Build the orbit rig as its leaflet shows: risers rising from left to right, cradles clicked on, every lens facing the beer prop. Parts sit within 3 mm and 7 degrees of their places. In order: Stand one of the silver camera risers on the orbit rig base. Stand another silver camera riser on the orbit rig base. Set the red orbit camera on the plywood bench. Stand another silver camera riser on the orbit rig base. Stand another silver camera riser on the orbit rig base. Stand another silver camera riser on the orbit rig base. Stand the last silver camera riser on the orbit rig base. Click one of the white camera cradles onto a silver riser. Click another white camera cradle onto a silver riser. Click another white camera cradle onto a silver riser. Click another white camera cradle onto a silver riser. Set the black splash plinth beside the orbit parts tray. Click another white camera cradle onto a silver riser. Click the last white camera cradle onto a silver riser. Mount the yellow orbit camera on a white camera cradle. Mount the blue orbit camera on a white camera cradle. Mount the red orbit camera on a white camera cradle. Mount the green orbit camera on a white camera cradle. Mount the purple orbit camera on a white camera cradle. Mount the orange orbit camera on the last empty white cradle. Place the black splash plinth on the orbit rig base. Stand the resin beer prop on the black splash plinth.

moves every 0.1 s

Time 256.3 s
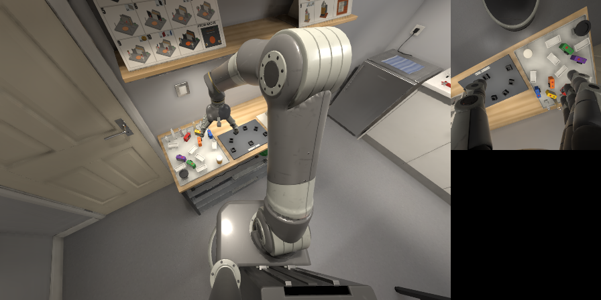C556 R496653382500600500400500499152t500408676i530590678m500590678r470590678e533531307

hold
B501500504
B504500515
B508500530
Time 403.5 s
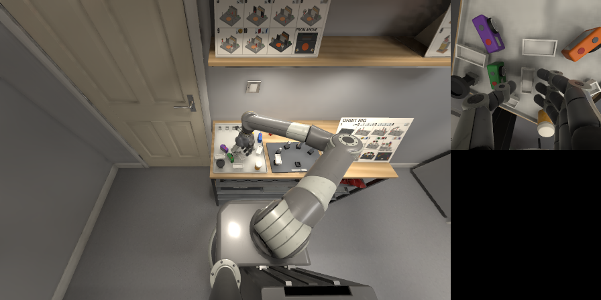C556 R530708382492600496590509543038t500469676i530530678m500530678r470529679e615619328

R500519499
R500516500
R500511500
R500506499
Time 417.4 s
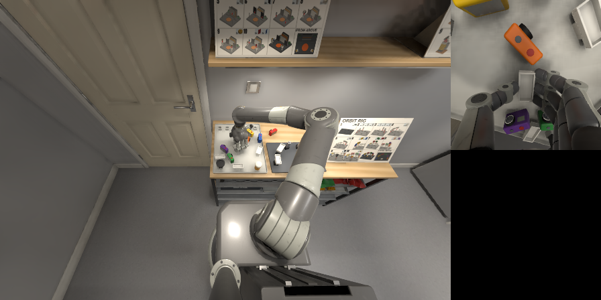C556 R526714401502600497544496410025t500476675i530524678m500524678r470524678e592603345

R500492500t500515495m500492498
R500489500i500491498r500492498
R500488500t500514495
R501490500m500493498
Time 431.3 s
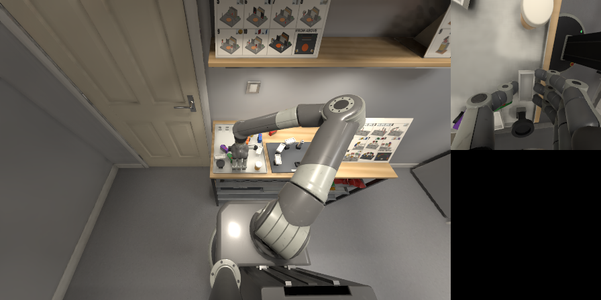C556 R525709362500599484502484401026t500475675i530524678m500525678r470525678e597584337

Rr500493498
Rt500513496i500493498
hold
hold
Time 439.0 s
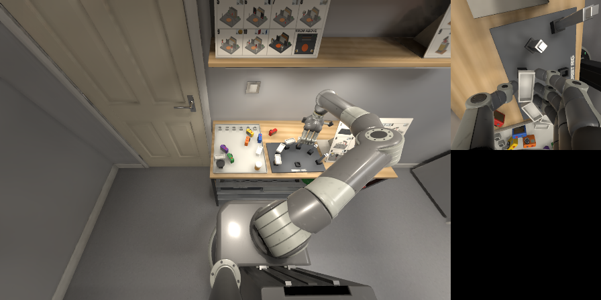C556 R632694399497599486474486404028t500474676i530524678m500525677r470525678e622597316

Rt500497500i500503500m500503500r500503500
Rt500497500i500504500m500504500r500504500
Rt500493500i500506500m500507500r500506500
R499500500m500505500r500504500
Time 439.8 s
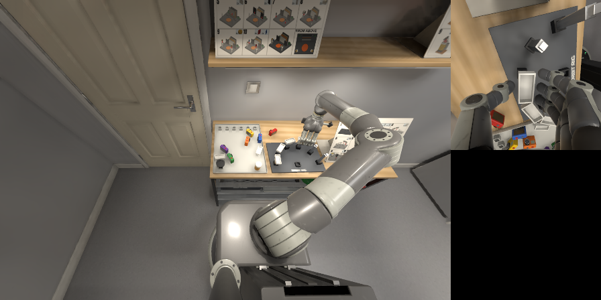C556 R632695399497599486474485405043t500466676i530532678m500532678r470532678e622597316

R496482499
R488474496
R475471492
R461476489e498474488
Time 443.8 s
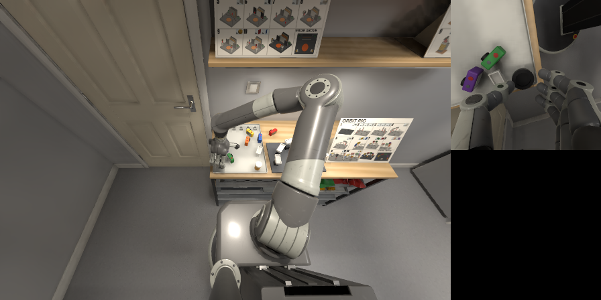C556 R497697361497599486474486405045t500465676i530534679m500533679r470534678e574571342

Rt500454504i500575490m500543503r500566495
Rt500450498i500570483m500545499r500575479
Rt500465496i500554476m500535495r500555476
Rr500525486
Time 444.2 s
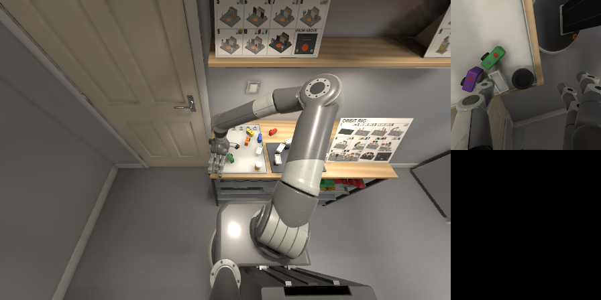C556 R497697361497599486474485405141t500417679i530610668m500582681r470613666e574571342

Rt500489496i500514489m500509497r500512490
hold
R500500500501500500500t500500498m500497499r500505496
R500500499504500499500t500510499m500489500
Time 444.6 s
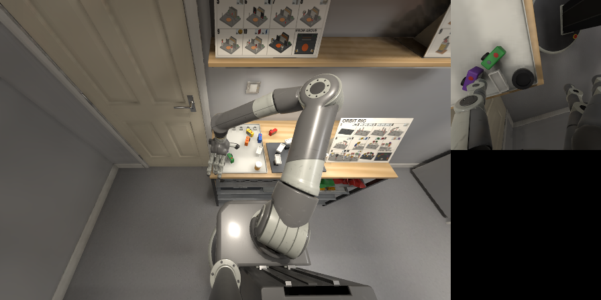C556 R497697361497599486474486404152t500408676i530624657m500589678r470624657e574571342

R499502498508500498500t500511500i500501500m500488500
R499504498507500499500t500511500m500489500
R499504499505500499500t500509499m500489499
R500503500t500507500m500489500
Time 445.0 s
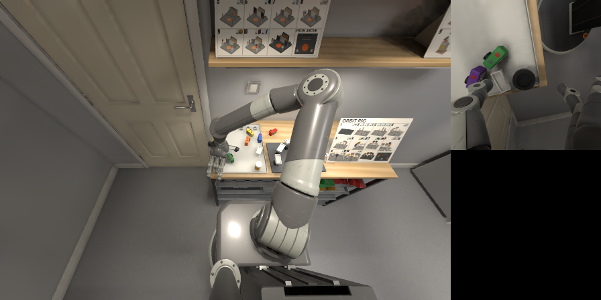C556 R497698361499600496474496404129t500422676i530625656m500574678r470625657e570567341

R500501500t500506500m500489500
Rt500506500m500488500
Rt500507499m500488500
Rt500508499m500488500
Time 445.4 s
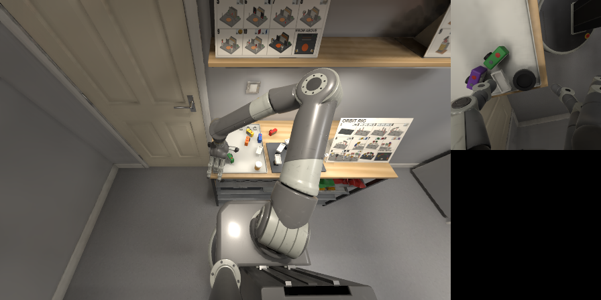C556 R497699361499600496474496404108t500429676i530625657m500560678r470625657e570566341

Rt500508499m500488500
Rt500509500m500489500
Rt500509500m500495500
Rt500510500m500496500
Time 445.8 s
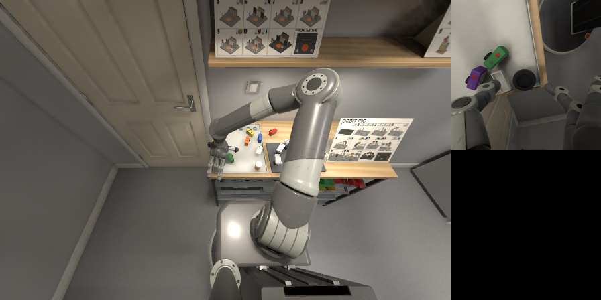C556 R497699361499600496474496404087t500438676i530625657m500548678r470625657e570566341

Rt500510500
Rt500510500
Rt500499500m500497500
Rt500505500i500498502m500488499r500498502
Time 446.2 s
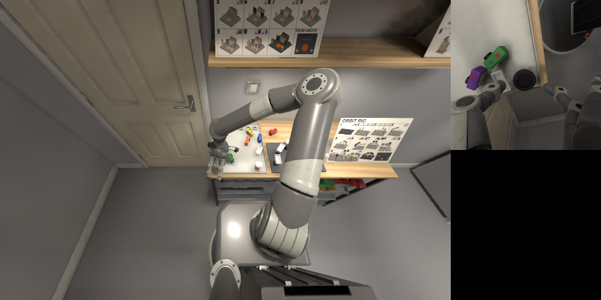C556 R497699361499600496474496404075t500447676i530625657m500546678r470625657e570566341

Rt500505500i500499500m500499500r500499500
R500504500t500508500i500499501m500493499r500499501
R500509501t500504500i500502498m500506500r500501499
R500512501r500504496
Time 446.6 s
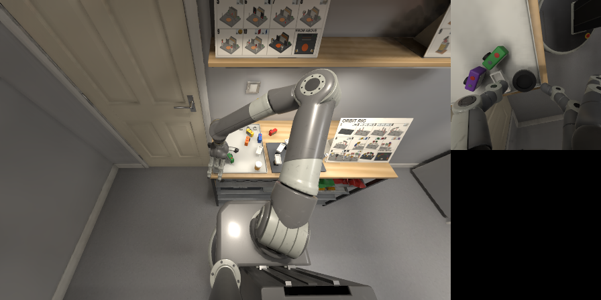C556 R497701361499600496474496404065t500452676i530622660m500540678r470622659e569568342

R501513500i500503497r500503497e501510506
R501511499
R501508500i500503497r500504497
R500505500
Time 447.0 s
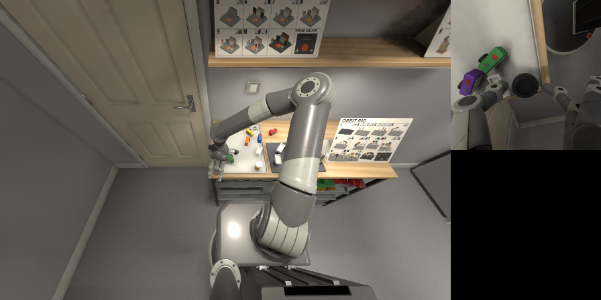C556 R497705361499600496474496404070t500452676i530622659m500545678r470622659e569571344

R500503500r500502498
R500501500
hold
Rt500506500i500503498m500494500
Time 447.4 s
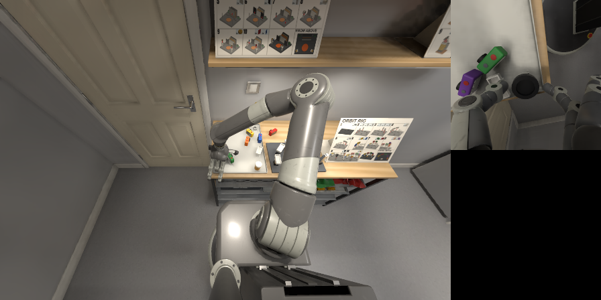C556 R497706361499600496474496404070t500452676i530622659m500545678r470625657e569572344

Rt500504500m500497500
Rt500508499i500500499m500489499r500497503
Rt500504500i500501499m500496500r500500499
Rt500505500m500496500
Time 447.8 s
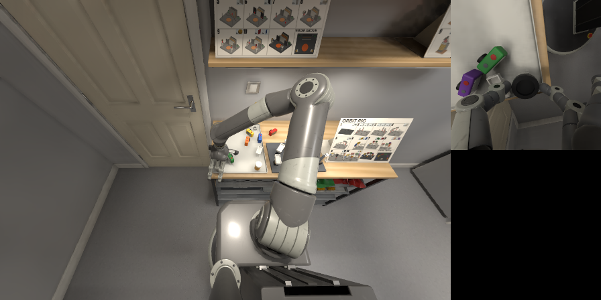C556 R497706361499600496474496404056t500459676i530624657m500538677r470623658e569572344

Rt500505500m500496501r500501499
Rt500505500
Rt500507499i500497502m500489498r500502498
Rt500514497i500493506m500478494r500498502
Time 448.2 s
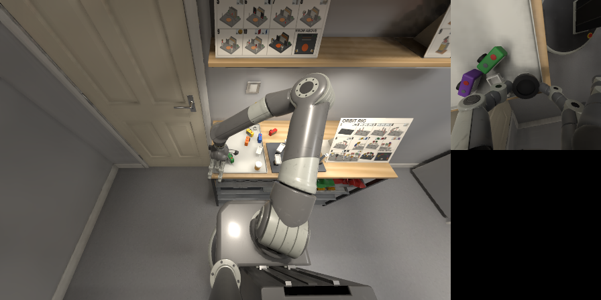C556 R497706361499600496474496404050t500462676i530623658m500535678r470621660e569572344

Rt500516496i500493506m500474492r500493506
R500499500t500514496i500492506m500479494r500492507
R500496500t500514497i500492506m500481495r500491507
R500492500t500512498i500492506m500484496r500493505
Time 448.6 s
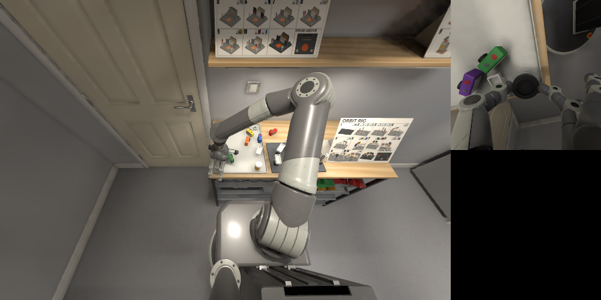C556 R497705361499600496474496404048t500463676i530614666m500534678r470613667e569571344

R500487500t500510498i500492505m500485497r500494504
R500485500i500492505m500486497r500497502
R500487500t500509498i500492505m500487497r500496502
R500492500t500508498i500492505m500488497r500496502
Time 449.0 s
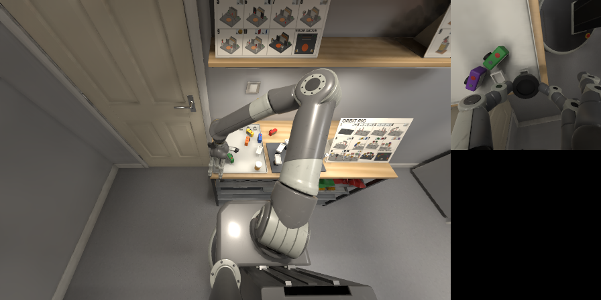C556 R497699361499600497474496404049t500463676i530605672m500535678r470607671e570567341

R500496500i500492505r500496502
Rt500507499i500494503r500495503
Rm500489498r500495503
hold
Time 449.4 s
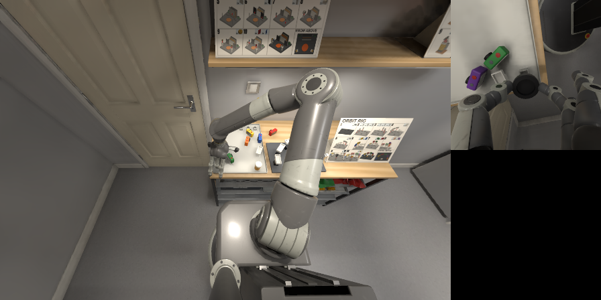C556 R497699361499600496474496404049t500462676i530597675m500535678r470601674e570566341

Ri500498500
Ri500498501
Ri500498501
Rt500506499m500490498
R501497503
R504490510e509499496
R509484521e513500495
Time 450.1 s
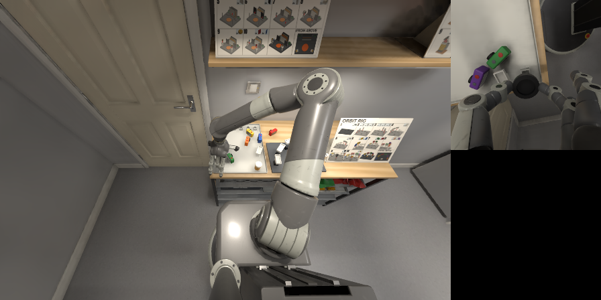C556 R498697363499600497474496404050t500462676i530595676m500535678r470600675e572566340

R516484537e515505498
R519487551500499500500e514511502
R522491557499499500500e511517506
R522494558499499500500e507521509
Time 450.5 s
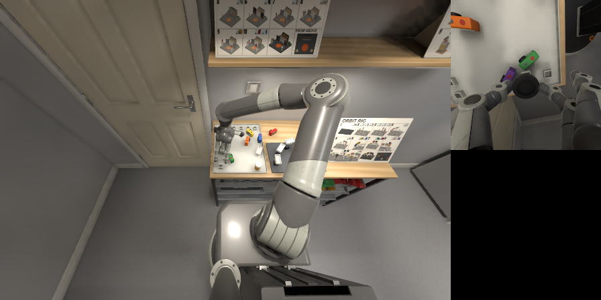C556 R506691384499600495475495403049t500462676i530595676m500535678r470600675e577571341

R522497558500499500500e503523511
R522501556500499500500e500525512
R520507549e497526513
R516514541
